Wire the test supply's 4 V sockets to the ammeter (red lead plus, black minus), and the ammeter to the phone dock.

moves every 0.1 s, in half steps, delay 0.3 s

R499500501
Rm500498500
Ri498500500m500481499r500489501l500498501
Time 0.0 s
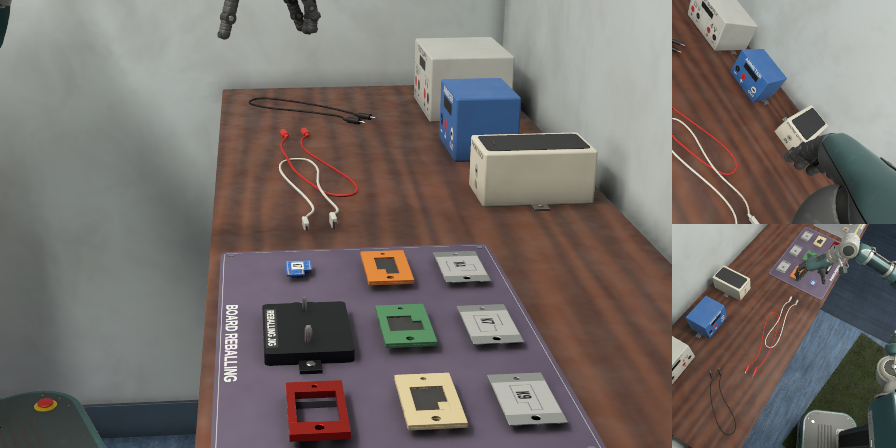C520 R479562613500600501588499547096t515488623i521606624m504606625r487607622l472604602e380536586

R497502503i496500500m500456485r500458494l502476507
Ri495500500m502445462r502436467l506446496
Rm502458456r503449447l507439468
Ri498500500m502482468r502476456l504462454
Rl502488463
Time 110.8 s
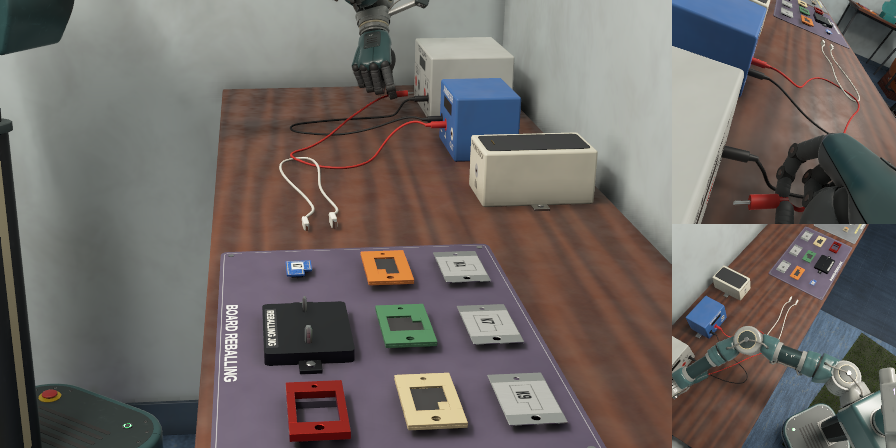C520 R530622754523597495478500403000t516538605i523552608m507545562r490543556l478542551e481553714

R506500495
R506500495500502500500
R503500497
R501500499
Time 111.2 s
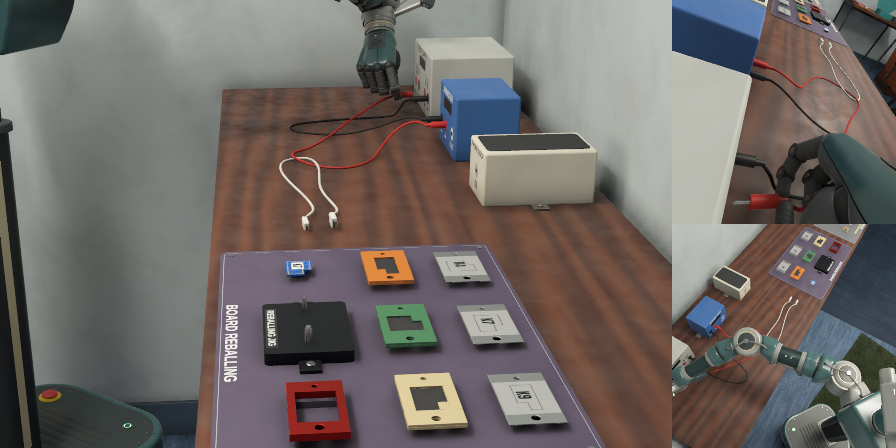C520 R532622753523597495475501403000t516538605i523552608m507545562r490543556l478542551e481553715

hold
hold
hold
R497498500
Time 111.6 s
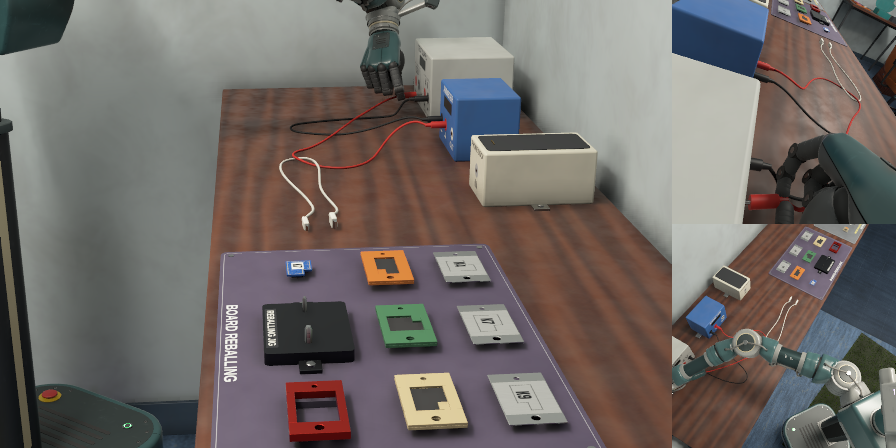C520 R533622753523597494475500403000t516538605i523552608m507545562r490543556l478542551e481554716

R500498500
R500498500
R500500500
R501500499
R501500499
R501500499
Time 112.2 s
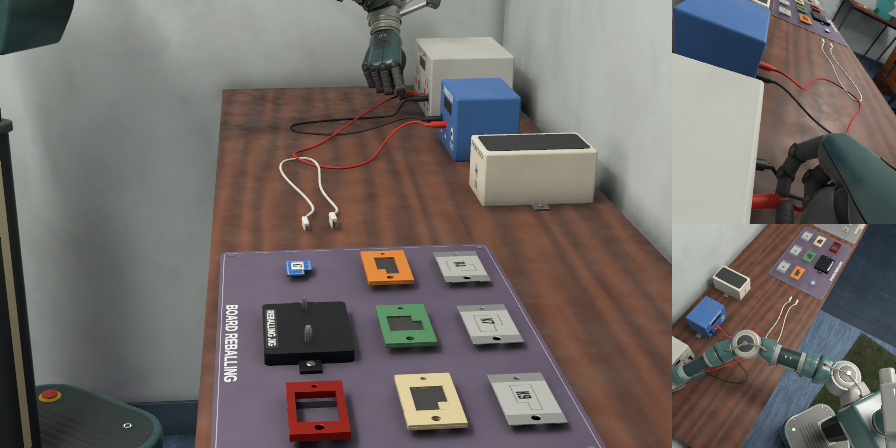C520 R534622753523597494475500403000t516538605i523552608m507545562r490543556l478542551e480554717

R501500501
R501500501
R501500501
hold
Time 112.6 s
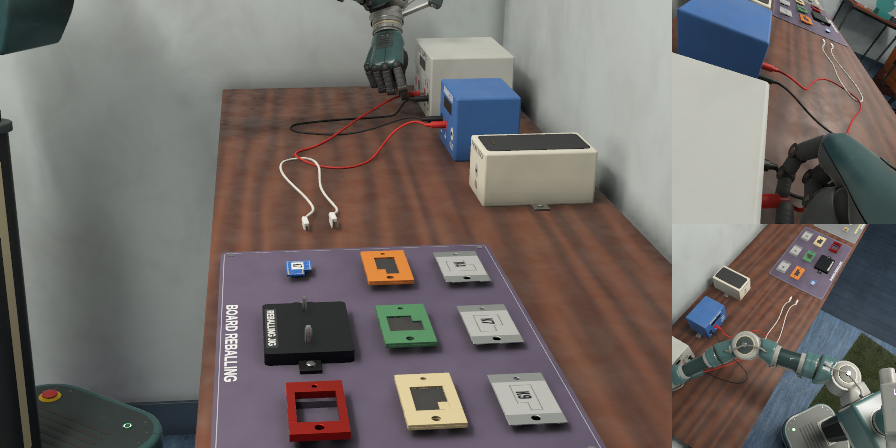C520 R535622754523597494475500403000t516538605i523553608m507545562r490543556l478542551e480554719

hold
hold
R500500500499496496500
R500500503498490491500
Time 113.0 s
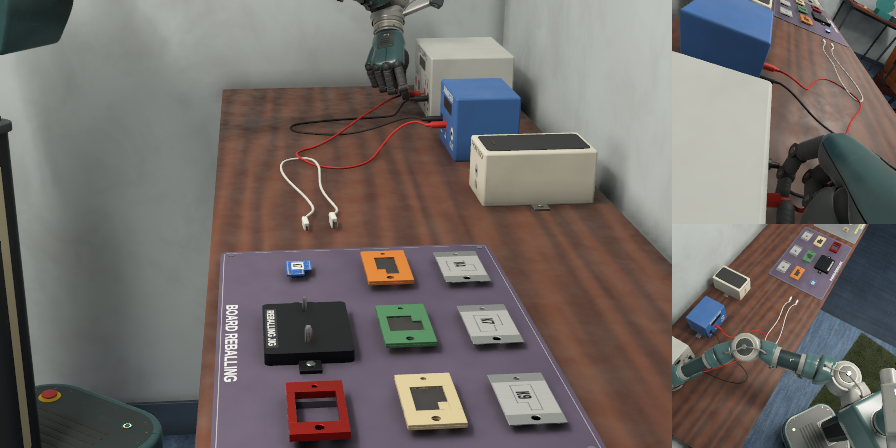C520 R535622754523597494475500403000t516538605i523553608m507545562r490543556l478542551e480554719

R501500501498482486500
R501500501495478483500
R503498500495476480500
R501500501495476483500e503488492
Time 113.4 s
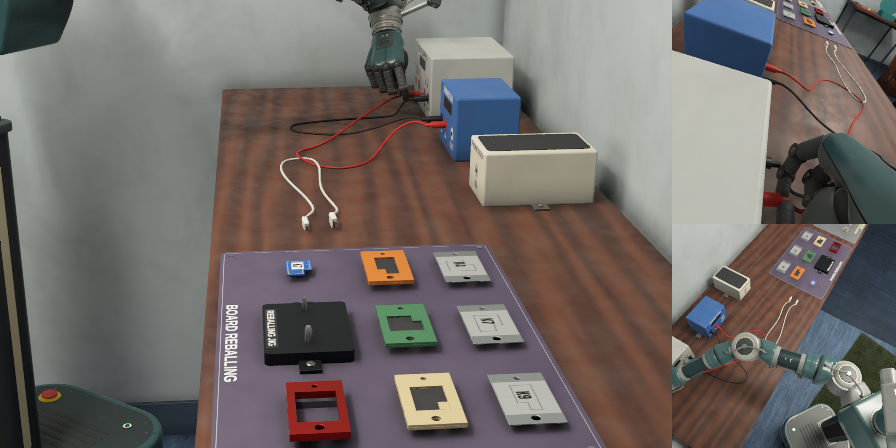C520 R536622754527596494479500402000t516538605i523553608m507545562r490543556l478542551e480554717

R501498501495478483500
R504498502497480484500
R506498503499488490500
hold
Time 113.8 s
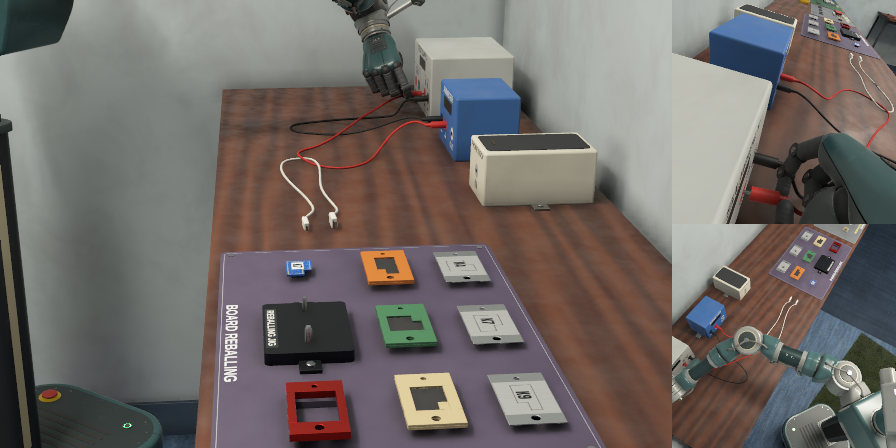C520 R537622754541591497497498400000t517538605i523554609m507545562r490543556l478542551e481551713

R504498504500498497500
hold
hold
R504500502t501510496i498487492m500500501
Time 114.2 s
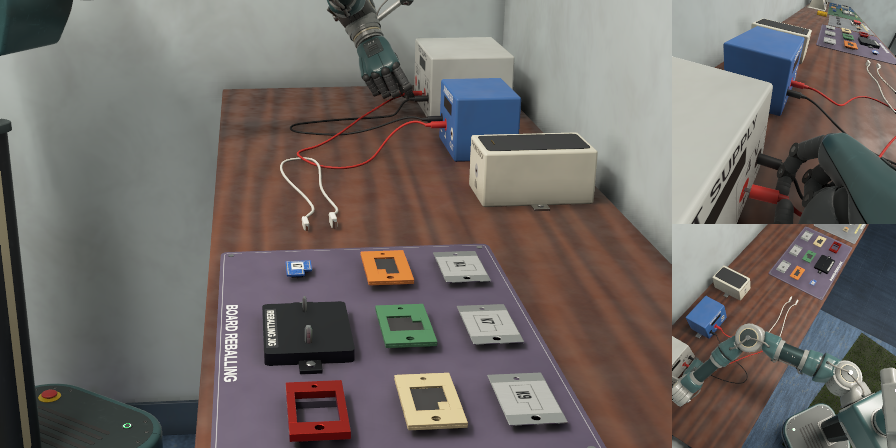C520 R537622754545589498502497400000t518539604i523554609m507545562r490543556l478542551e482550712

Rt502517491i499482486r500500501l501500501
R507500502t503520488i501479483
R510500502i504478483
R513498502r500500499
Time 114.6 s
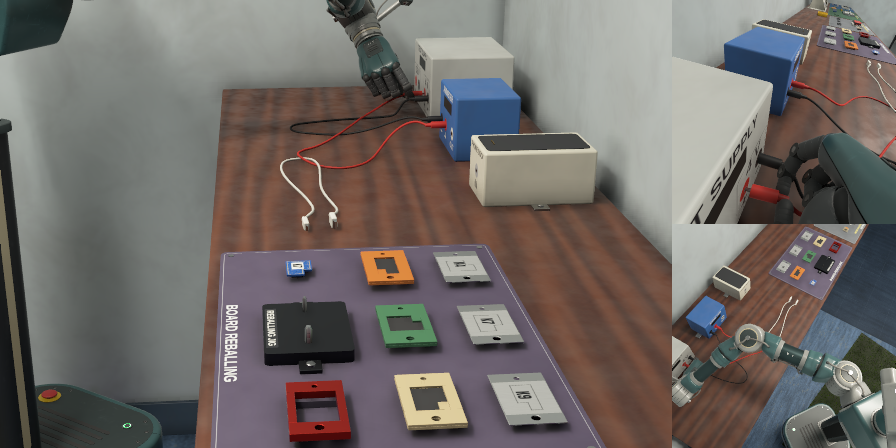C520 R537622755546589498502497400000t516539604i520554609m507545563r490543556l478542551e482550712

R514500504m500500499l500500499
R517500504
R520500504
hold
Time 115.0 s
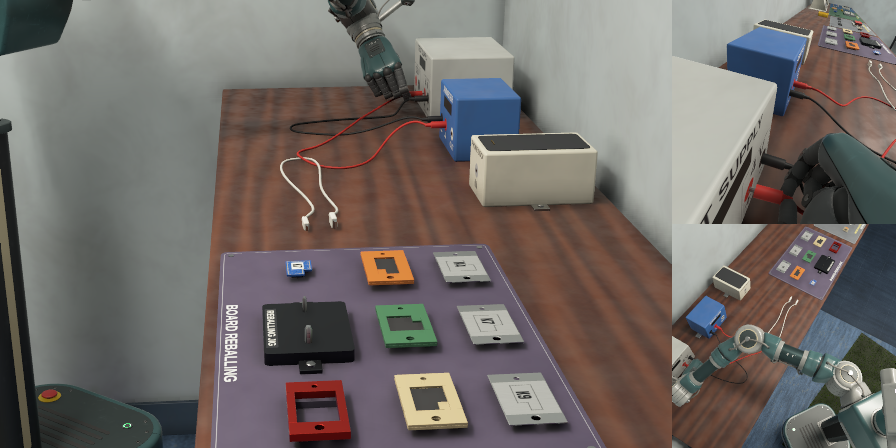C520 R538622755546589498502497400000t514540604i519554608m507545563r490543556l478542552e481551713

hold
R515500505
R510498505t506520488i505478483
R512496505
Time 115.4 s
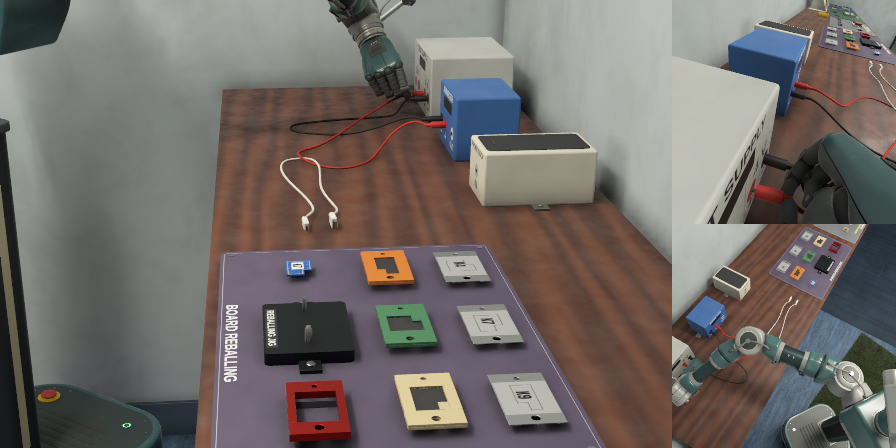C520 R539622755546589498502497400000t515540604i519554608m507545562r490543556l478542551e481551714

R515496505
R518498505
hold
R520498504
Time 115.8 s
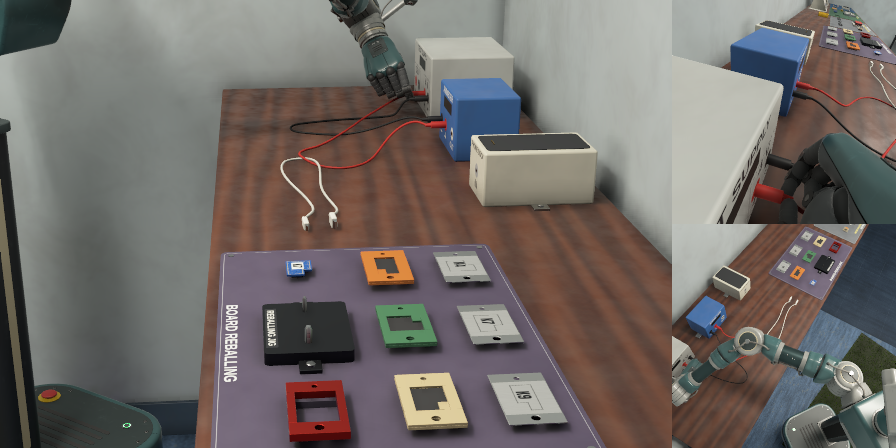C520 R539622755546589498502497400000t514541603i519555608m507545562r490543556l478542551e481551714

hold
hold
R506500500t506517490i505479485m500500501r500500501l500500501
R493500498t505507496i503489492m500499505r500499504l501498502
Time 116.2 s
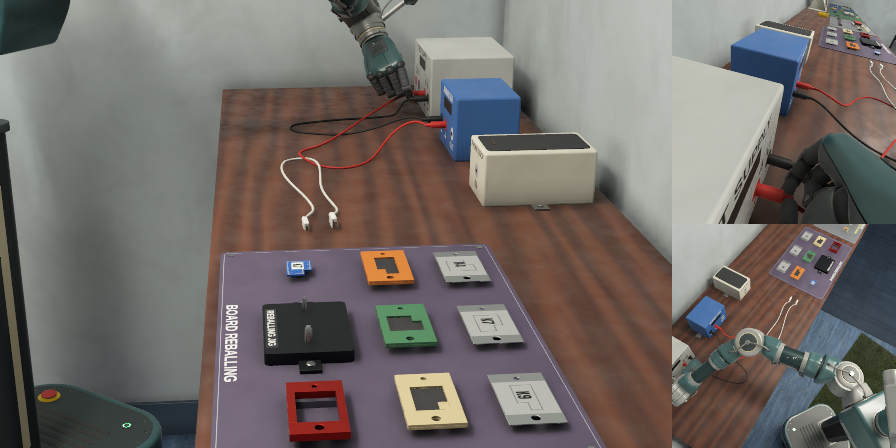C520 R539622755546589498502497400000t514541603i519555608m507545562r490543556l478542551e481552715

R493500498t503495502i500502498m500498510r500498509l501497507
Rt502491504i499507500r500499506l501498507
R496496498t503490504i499508500
R496494498i499507501m499500502r500500502l500500502
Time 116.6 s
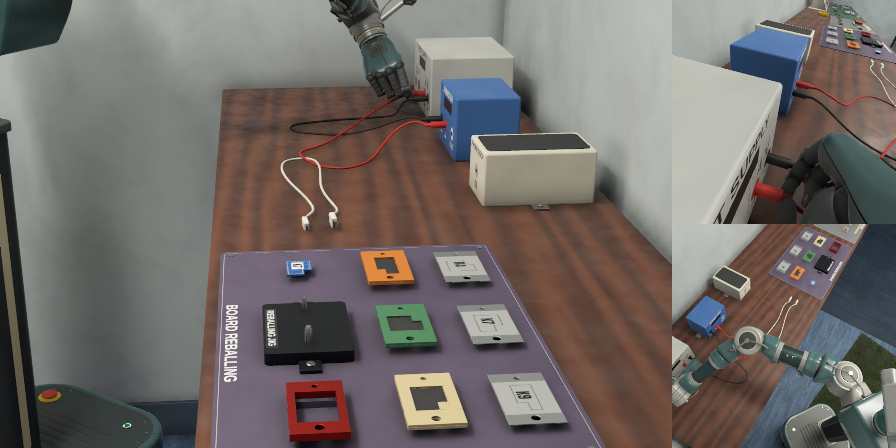C520 R539622755546589498502497400000t515539603i519557607m507543569r490541562l479539555e482551713

R492486497t500498500m499500502r500499503l500500502
R489476497i499504501r500500502
R483466499i500500501r500500501
R479458503t500501500i500498500
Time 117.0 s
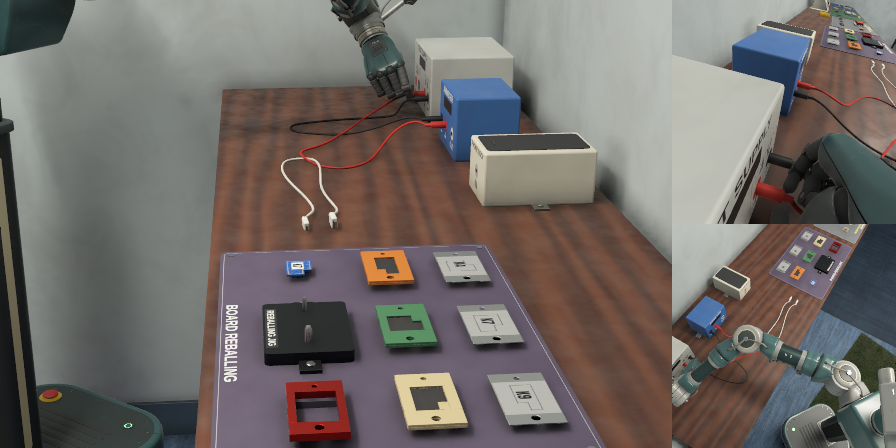C520 R539620755546589498503497400008t518531607i518564608m506543573r490540565l478539559e482550713

R476460503
R477466502
R485482498
R493494498
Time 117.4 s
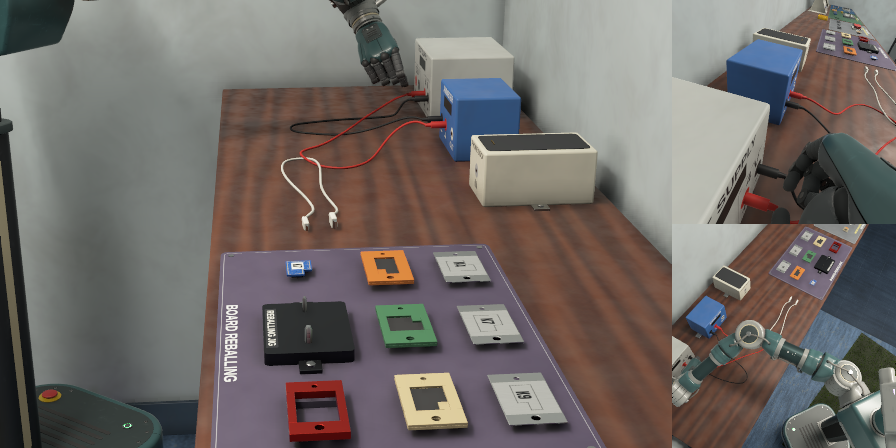C520 R535613756546589499503497400007t518532607i518564608m506543574r490541566l478539560e482546710

hold
hold
hold
Rt500497504i500503505m500500504
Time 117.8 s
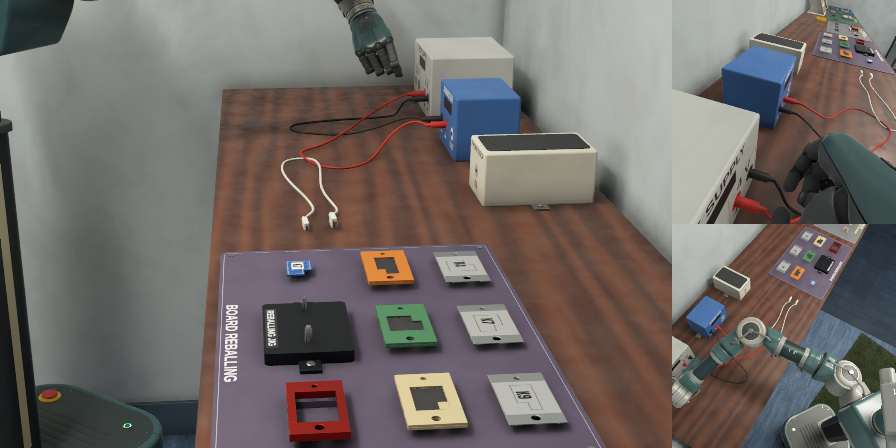C520 R534611756546589499503497400007t518532607i518563608m506543574r490541566l478539560e482545709

Rt500485514i498516515m499503521
Rt501468518i502531517m499524543
Rt499465512i503536509m500555545
Rt498471503i505522502m501554529
Rt497484498i505511498m501540508
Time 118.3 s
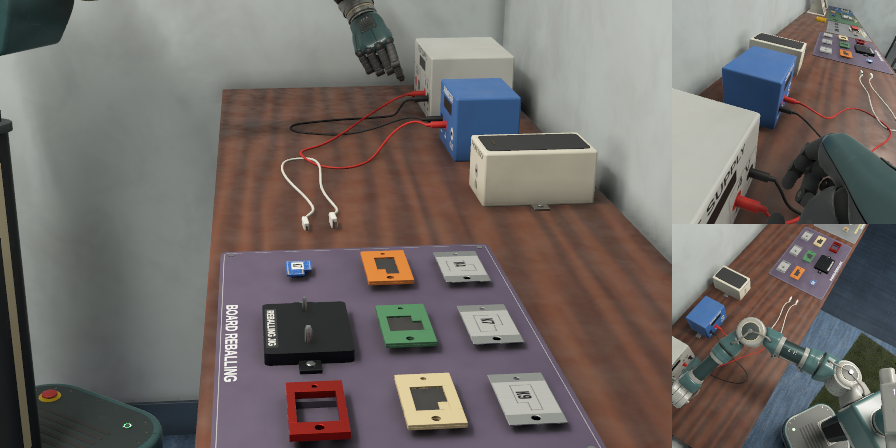C520 R534611756546589498503497400031t518517620i517581623m505546597r490541566l478539560e482545709

Rm501518500
hold
R496498496t500502501i501495501m500496500
R491492478501504501500t500508501i500488501m500488500
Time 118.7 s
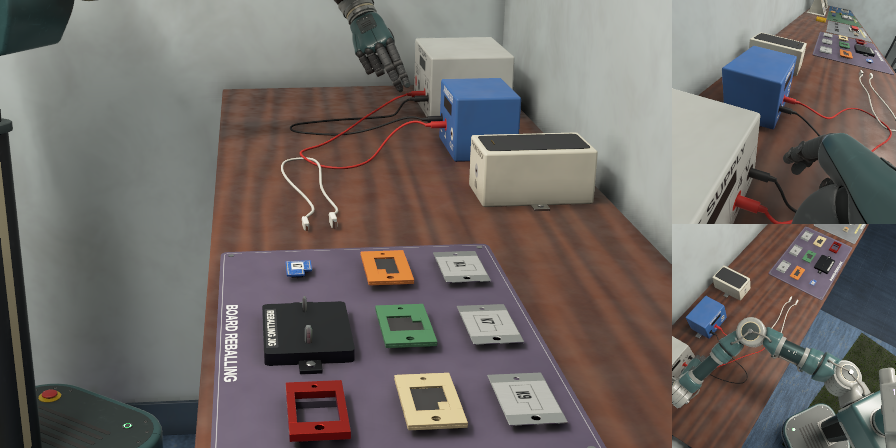C520 R534611756546589498503497400096t515488623i523604624m506603625r490541566l478539560e482545709

R487484455503510503500t500511501i500485501m500488500
R482480430504516504500t500514501i500488500m500488500
R479480414508522506500i500488500m500488500
R477484402510524508500t500505499i500488500m500488500
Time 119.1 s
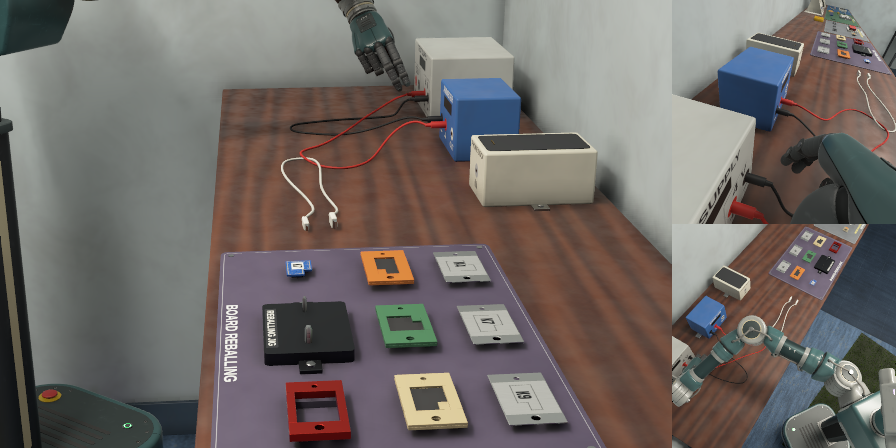C520 R533609751545589498500498400086t515493624i523593625m506595625r490541566l478539560e482545704

R477486400512526508500t500503498i500488500m500488500
R477488397515528508500t500508499i500488500m500488500
R476490395517528507500t500511500i500488500m500488500
R476492395518528505500t500512500i500489500m500488500
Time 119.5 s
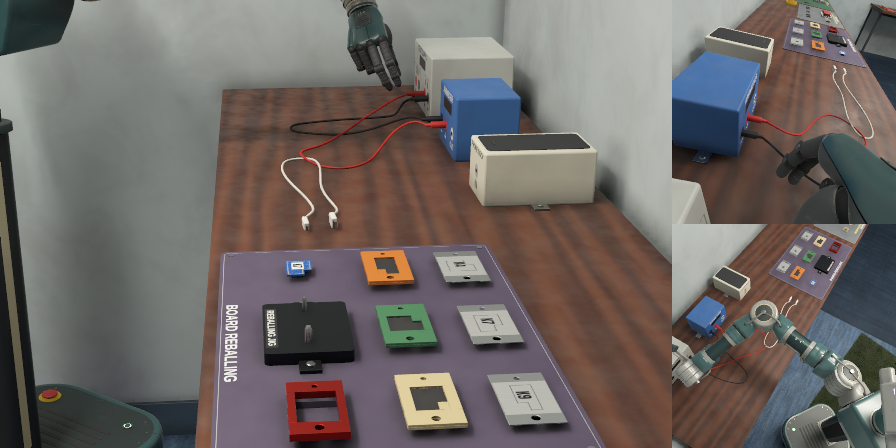C520 R528605729539592498480506402058t515505624i523577625m506579625r490541566l478539560e482545684

R476494398517528504500t500512500i500495500m500495500
R479496420513524502500t500511500i500497500m500495500
R485498441508518500500t500511500
R487500453506516500500t500503499i500496499m500496499l500500499
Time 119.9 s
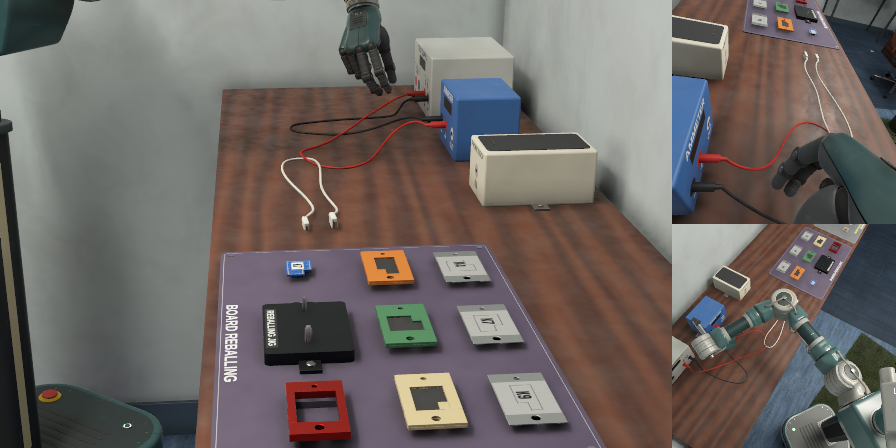C520 R524604707536593502460517410032t515520624i523566625m506567626r490541566l478539560e475550661

R486500451504516502500t499500500i500499500m500499500
R484498434506520500500t500503500
R479496414504526499500t501515497i499494499m500494498r500500499l501500499
R476498398501532501500t500501500i500501500m500501500r500499500l501500500
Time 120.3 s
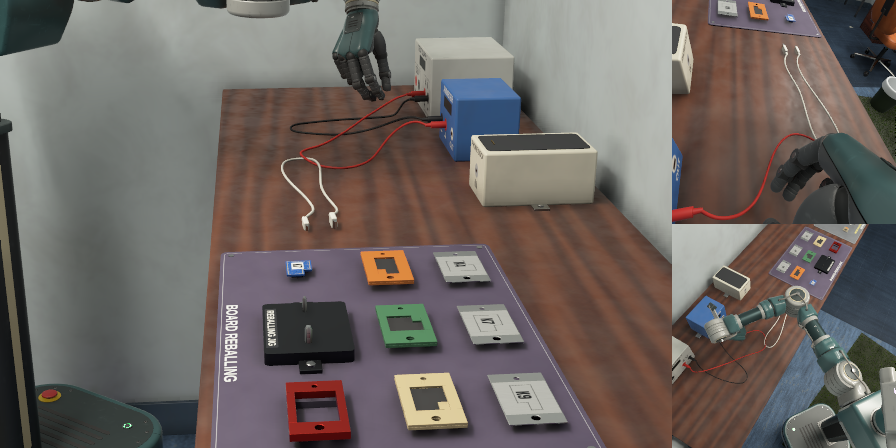C520 R521604698535594503451521415023t515525624i523563625m506564625r490541566l478539559e470553651

R474500397499534501500t500500501m500501500
R477502400496534504500r500500501l500500501
R477502400493534507500
R478504401490532509500
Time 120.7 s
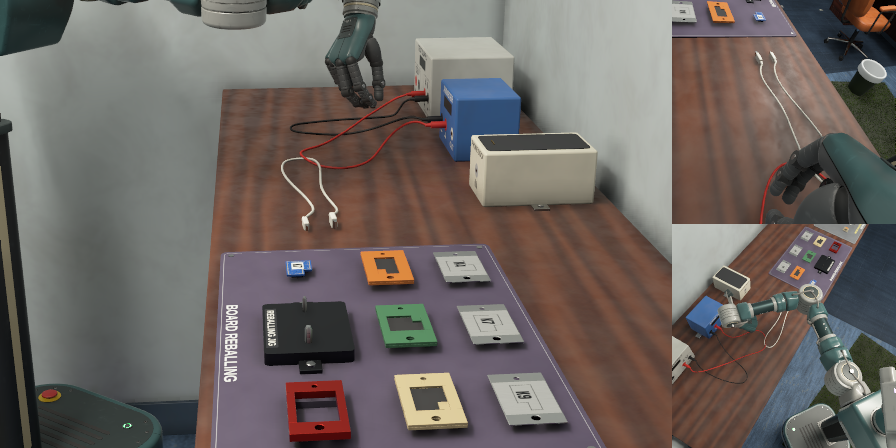C520 R517604677535594497434522428018t515530624i523563625m506563625r490540566l479539559e460554639

R478504401488532511500e486424494
R478506401488532514500e498414507
R477506394486534515500e502422514
R480510394489532515500e510450520
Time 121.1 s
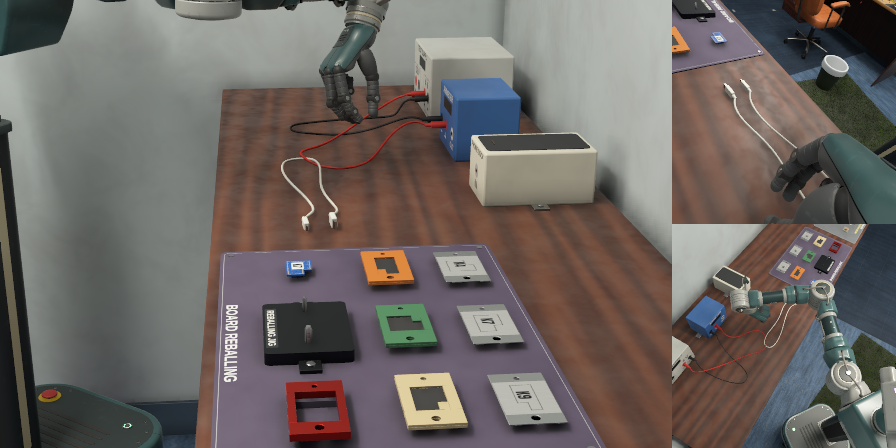C520 R513605654525595483416512447020t515530625i524565625m506564625r490540566l479539560e454547633

R480514400492530515500e520464528
R480516400494528514500e524476530
R480518400495526512500
R479522405498522510500
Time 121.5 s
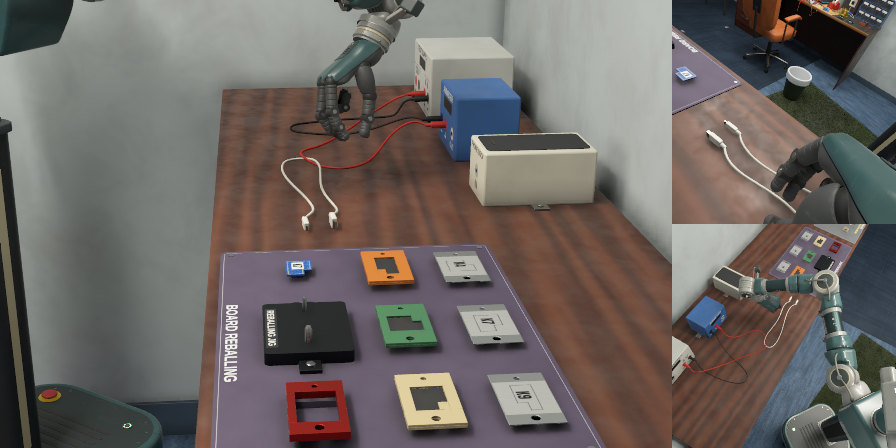C520 R508608631507596472405498468020t515530625i524565625m506564625r490540566l479539560e454532636

R480528418500516506500
R483528437500510503500
R485524457
R490516477
